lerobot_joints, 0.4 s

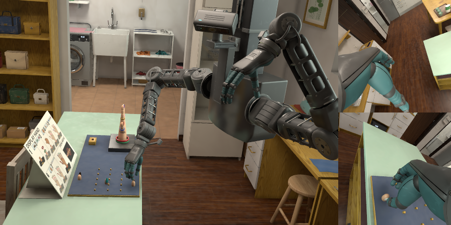R joints 63 73 -107 125 17 -30 58, 396 -221 73, 5 3 -100, 84 54 6, 31, tips 15 24 124, 23 70 125, 6 70 125, -10 40 66. L joints 127 80 -63 110 100 -115 32, 338 408 672, 0 0 -100, -100 0 0, 96, tips 15 12 123, 21 -106 124, 4 -106 125, -13 -107 122. Torso joints 418. Base. Camera 980 1189 980, -44 -83 -35, -89 45 7
{"right_j1.pos": 62.7, "right_j2.pos": 72.9, "right_j3.pos": -107.2, "right_j4.pos": 124.6, "right_j5.pos": 16.7, "right_j6.pos": -30.3, "right_j7.pos": 57.7, "right_grip.pos": 32, "right_thumb_x.pos": 14.9, "right_thumb_y.pos": 23.8, "right_thumb_z.pos": 124.2, "right_index_x.pos": 23.4, "right_index_y.pos": 69.7, "right_index_z.pos": 125.0, "right_middle_x.pos": 6.2, "right_middle_y.pos": 70.0, "right_middle_z.pos": 125.0, "right_ring_x.pos": -9.9, "right_ring_y.pos": 40.3, "right_ring_z.pos": 65.7, "left_j1.pos": 126.6, "left_j2.pos": 79.9, "left_j3.pos": -62.8, "left_j4.pos": 109.5, "left_j5.pos": 99.5, "left_j6.pos": -115.2, "left_j7.pos": 31.6, "left_grip.pos": 100, "left_thumb_x.pos": 15.0, "left_thumb_y.pos": 12.0, "left_thumb_z.pos": 123.1, "left_index_x.pos": 21.1, "left_index_y.pos": -105.7, "left_index_z.pos": 124.2, "left_middle_x.pos": 4.0, "left_middle_y.pos": -106.2, "left_middle_z.pos": 125.3, "left_ring_x.pos": -12.6, "left_ring_y.pos": -106.9, "left_ring_z.pos": 121.5, "t1.pos": 418.1, "forward.pos": 0.0, "left.pos": 0.0, "turn_left.pos": 0.0}

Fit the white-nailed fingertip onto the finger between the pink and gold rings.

{"right_j1.pos": 54.6, "right_j2.pos": 73.4, "right_j3.pos": -98.4, "right_j4.pos": 124.6, "right_j5.pos": 18.7, "right_j6.pos": -31.1, "right_j7.pos": 53.7, "right_grip.pos": 32, "right_thumb_x.pos": 15.0, "right_thumb_y.pos": 23.7, "right_thumb_z.pos": 124.2, "right_index_x.pos": 23.4, "right_index_y.pos": 69.7, "right_index_z.pos": 125.0, "right_middle_x.pos": 6.2, "right_middle_y.pos": 70.0, "right_middle_z.pos": 124.9, "right_ring_x.pos": -9.8, "right_ring_y.pos": 40.3, "right_ring_z.pos": 65.8, "left_j1.pos": 126.5, "left_j2.pos": 80.2, "left_j3.pos": -62.8, "left_j4.pos": 109.7, "left_j5.pos": 99.6, "left_j6.pos": -115.1, "left_j7.pos": 31.6, "left_grip.pos": 100, "left_thumb_x.pos": 15.0, "left_thumb_y.pos": 12.0, "left_thumb_z.pos": 123.1, "left_index_x.pos": 21.1, "left_index_y.pos": -105.6, "left_index_z.pos": 124.2, "left_middle_x.pos": 4.0, "left_middle_y.pos": -106.2, "left_middle_z.pos": 125.3, "left_ring_x.pos": -12.6, "left_ring_y.pos": -106.9, "left_ring_z.pos": 121.5, "t1.pos": 419.3, "forward.pos": 0.0, "left.pos": -0.1, "turn_left.pos": 0.0}
